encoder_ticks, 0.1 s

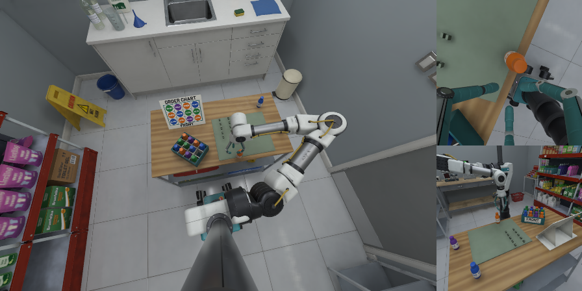R joints 120 60 -120 143 102 -76 -92, 352 -197 945, -15 3 -99, -97 19 15, 41, tips 0 -27 199, 23 14 200, -23 14 199. Torso joints 355. Base. Camera 62 -22 1854, 36 -9 -93, -24 -97 0
3410,2725,679,3674,3213,1185,1007,41,0,-27,199,23,14,200,-23,14,199,355,0,0,2048

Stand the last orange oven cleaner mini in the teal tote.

3419,2807,662,3671,3206,1138,944,41,0,-26,200,23,13,200,-23,13,199,355,0,0,2048
